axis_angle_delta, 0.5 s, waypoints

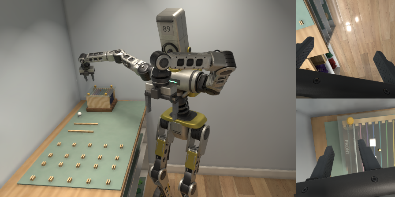R 32 -814 240, -31 -21 -93, -59 80 2, 45. L 500 197 431, 0 0 -100, 0 100 0, 110. Base. Camera 1169 655 860, -72 -56 -41, -60 80 -4

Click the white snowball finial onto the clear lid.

right position: 17.0 5.5 -8.1; rotation: 0.26 -0.30 0.92 22.0; gripper: 5.0
left position: 0.0 0.0 0.0
base: 0.0 0.0 0.0
